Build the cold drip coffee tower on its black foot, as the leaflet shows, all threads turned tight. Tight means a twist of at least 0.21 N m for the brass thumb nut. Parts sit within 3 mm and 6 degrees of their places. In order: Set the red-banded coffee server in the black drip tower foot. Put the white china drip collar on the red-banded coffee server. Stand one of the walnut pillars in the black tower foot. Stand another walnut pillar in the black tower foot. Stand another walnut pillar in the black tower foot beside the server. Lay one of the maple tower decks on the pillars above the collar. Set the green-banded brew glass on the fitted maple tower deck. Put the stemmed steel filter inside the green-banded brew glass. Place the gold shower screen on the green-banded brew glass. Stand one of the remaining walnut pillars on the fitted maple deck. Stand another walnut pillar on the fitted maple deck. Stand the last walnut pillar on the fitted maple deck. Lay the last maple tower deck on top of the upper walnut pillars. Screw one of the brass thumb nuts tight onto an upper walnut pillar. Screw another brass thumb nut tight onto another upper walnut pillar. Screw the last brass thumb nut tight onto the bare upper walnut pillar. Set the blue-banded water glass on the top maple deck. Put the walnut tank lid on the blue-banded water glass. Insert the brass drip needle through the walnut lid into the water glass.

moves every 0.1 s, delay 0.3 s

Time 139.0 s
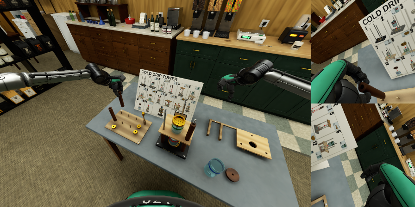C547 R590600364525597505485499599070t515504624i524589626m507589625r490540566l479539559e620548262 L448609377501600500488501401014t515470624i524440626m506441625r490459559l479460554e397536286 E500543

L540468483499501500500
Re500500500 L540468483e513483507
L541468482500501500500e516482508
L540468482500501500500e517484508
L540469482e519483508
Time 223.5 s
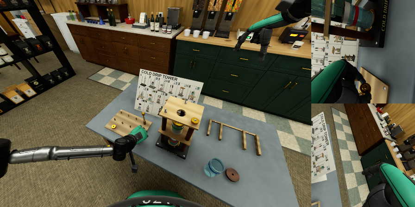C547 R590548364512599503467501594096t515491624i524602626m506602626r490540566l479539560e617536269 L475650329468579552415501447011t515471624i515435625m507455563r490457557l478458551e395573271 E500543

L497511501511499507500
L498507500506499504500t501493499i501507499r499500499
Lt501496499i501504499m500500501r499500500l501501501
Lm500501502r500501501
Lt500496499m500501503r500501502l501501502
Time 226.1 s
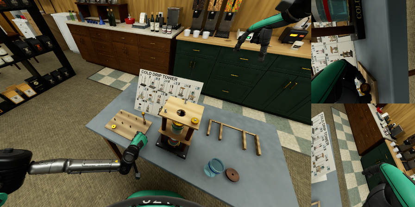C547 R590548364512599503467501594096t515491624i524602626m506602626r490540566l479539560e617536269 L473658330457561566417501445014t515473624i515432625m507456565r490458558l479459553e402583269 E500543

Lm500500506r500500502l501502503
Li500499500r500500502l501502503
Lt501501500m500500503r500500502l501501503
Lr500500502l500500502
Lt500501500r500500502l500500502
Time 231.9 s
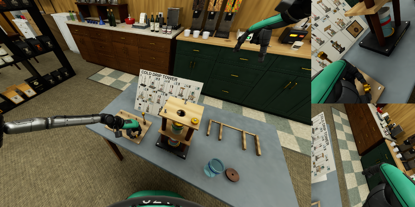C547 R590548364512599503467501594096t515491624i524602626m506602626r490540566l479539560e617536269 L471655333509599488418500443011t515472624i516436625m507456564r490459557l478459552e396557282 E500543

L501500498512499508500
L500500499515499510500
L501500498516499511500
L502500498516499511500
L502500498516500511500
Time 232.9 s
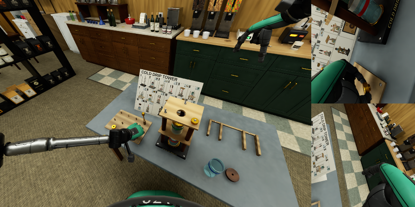C547 R590548364512599503467501594096t515491624i524602626m506602626r490540566l479539560e617536269 L472655332476591533419500442011t515472624i516436625m507455563r490458556l478458551e394570273 E500543

L502503497515499512500e514515501
L502504497515500511500
L501505499513500510500
L501505499510500508500
L501503499506500504500
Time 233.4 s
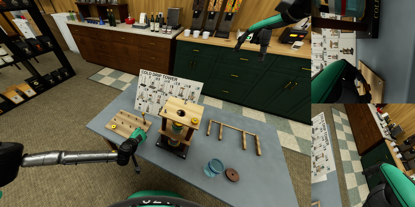C547 R590548364512599503467501594096t515491624i524602626m506602626r490540566l479539560e617536269 L472655331458571556420500440011t515472624i516436625m507455563r490458556l478458551e400578271 E500543

L500501499
hold
hold
L500500500
L499501500498500497500
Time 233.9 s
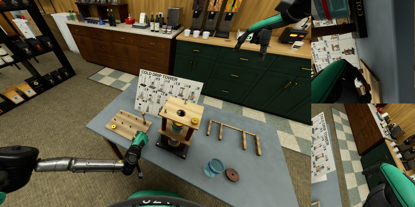C547 R590548364512599503467501594096t515491624i524602626m506602626r490540566l479539560e617536269 L473657331451557566420501440011t515472624i516436625m507455563r490458556l478458551e404583271 E500543

L499503500497500495500
L499504500
L500504500499500499500
L500504500
L500503500
hold
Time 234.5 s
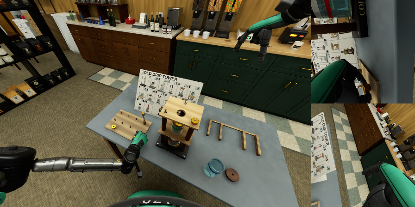C547 R590548364512599503467501594096t515491624i524602626m506602626r490540566l479539560e617536269 L472658331454561565420502440011t515472624i516436625m507455563r490458556l478458551e403583270 E500543

L500500500
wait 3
Lt502489497r500499499
hold
Lt502491498i501508498r500499500
L500499500t500497499i500503499r500500501
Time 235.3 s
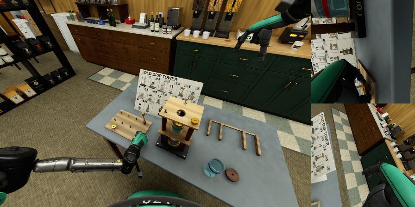C547 R590548364512599503467501594096t515491624i524602626m506602626r490540566l479539560e617536269 L472659331454561564420502440011t515472624i516436625m507455563r490458556l478458551e404583270 E500543

Lt500501500i500499500r500501500
L500498500i500499500r500501500
L500497500t499502500i500498500
L500487500t499502500i500498500
L499476501t500506500i500495500m500500501r500500501l500500501
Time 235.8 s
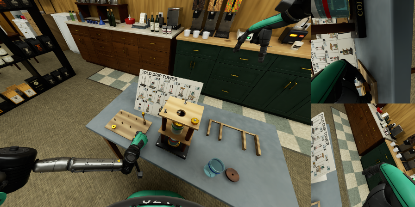C547 R590548364512599503467501594096t515491624i524602626m506602626r490540566l479539560e617536269 L472659331454561564420502440013t515473624i516434625m507455563r490458556l478458551e404583270 E500543

L499463501496498497500t500506500i500494500m500501505r500501504l501502503
L499454502491496493500t500505500i500495500m500500506l500501504e481476503
L499449503488496491500i500497500m499500506r500501507l501503504e481472505
L498449503487495490500m499500506l500501505e482472504
L499449502487495489500r500500504e484473502
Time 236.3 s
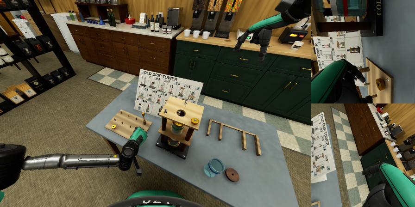C547 R590548364512599503467501594096t515491624i524602626m506602626r490540566l479539560e617536269 L472647331455565561421502439022t515479624i516428625m507456566r490459558l478460552e400579270 E500543

L499450502487495489500m500501504r500500502l500499503e486473502
L498462503488495489500i499499500m500500502r500500502l501500502
L498477503488495489500m500500501
L499496502488495489500
L498515502488494489500
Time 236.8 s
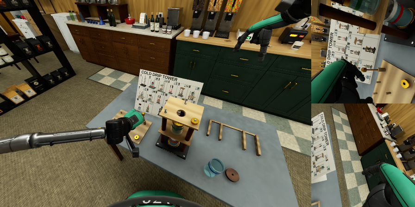C547 R590548364512599503467501594096t515491624i524602626m506602626r490540566l479539560e617536269 L472620332466585540427502432024t515480624i516426625m506456574r490459565l478461558e390564272 E500543

L498533502488494488500
L498544502489495487500
L498548502489495487500
L498547502490495488500
L498541501492496490500
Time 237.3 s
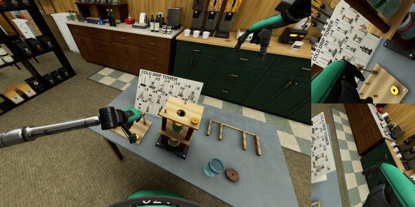C547 R590548364512599503467501594096t515491624i524602626m506602626r490540566l479539560e617536269 L471627333483597516435501424025t515480624i515425625m506456574r490459566l479461559e388562270 E500543

L499532500494498492500e505507501
L500518500497499496500
hold
hold
hold
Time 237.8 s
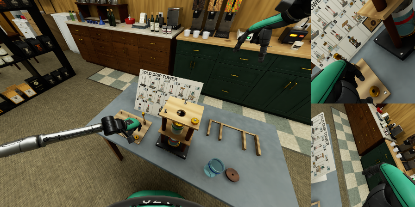C547 R590548364512599503467501594096t515491624i524602626m506602626r490540566l479539560e617536269 L472649333500600500440500420025t515480624i515425625m506456574r490459566l479461559e390569269 E500543

Lt500501501i500499501m500500501
Lt500507501i501492501m500499507
Lt500517502i503485502m499491530
Lt500526499i505475499m498464547
Lt500524497i507478498m500443541
Lt500516497i506485497m501448520
Lm502472502
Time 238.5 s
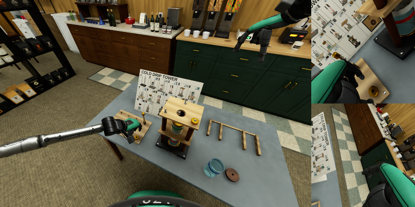C547 R590548364512599503467501594096t515491624i524602626m506602626r490540566l479539560e617536269 L472649333500600500440500420036t515488626i516417627m506456585r490459566l479461559e391569269 E500543

Lm501488499
hold
L500501500t500495502i500505501m500507501
L500502500500500499500t500490502i500511501m500513501
L500503499t500489501i500510500m500512500
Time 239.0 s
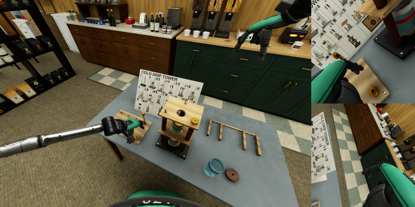C547 R590548364512599503467501594096t515491624i524602626m506602626r490540566l479539560e617536269 L472649333500600500440500420096t515512623i523396625m506397625r490459566l479461559e391569269 E500543

L500505499t500488501i501506499m500512500
L500506499t501492500i501507499m500512500
L500506499i500510500m500512500
L501507499t500498498i500511500m500512500
L501507500t500492499i500511500m500505500
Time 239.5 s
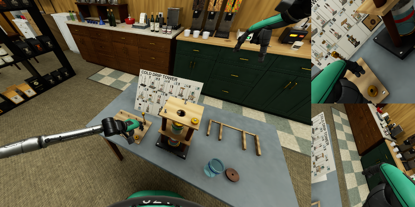C547 R590548364512599503467501594096t515491624i524602626m506602626r490540566l479539560e617536269 L472651333501600500440501420078t514501626i523408626m506408625r490459566l479461559e391570269 E500543

L500507500t500489500i500505500m500504500
L499507500t500489500i500505500m500502500
L500506500t500498500m500503500
L500505500t500495499i500506499m500504499r500500498l500499498
L500505499t500497500i500501500m501500500r500501500l500499500
